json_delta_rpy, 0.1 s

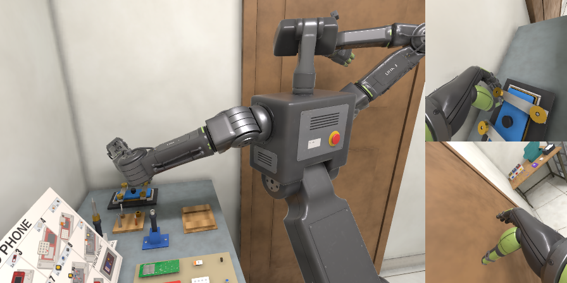R 216 -382 586, 82 -55 -14, -57 -80 -20, 96, tips 15 -12 123, 21 106 124, 4 106 125, -13 107 122, -28 104 102. L 508 406 59, 0 1 -100, -52 86 1, 18, tips 15 -31 124, 24 -64 125, 5 -64 125, -10 -41 57, -21 -41 52. Base. Camera -529 609 578, 84 -45 -32, -48 -88 -2

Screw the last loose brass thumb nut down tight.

{"right": {"position": {"x": 0.3, "y": 0.4, "z": 0.1}}, "left": {"position": {"x": 0.4, "y": 0.3, "z": -0.1}, "rotation": {"roll": 0.3, "pitch": -0.1, "yaw": -10.6}, "grip": 0.03}}
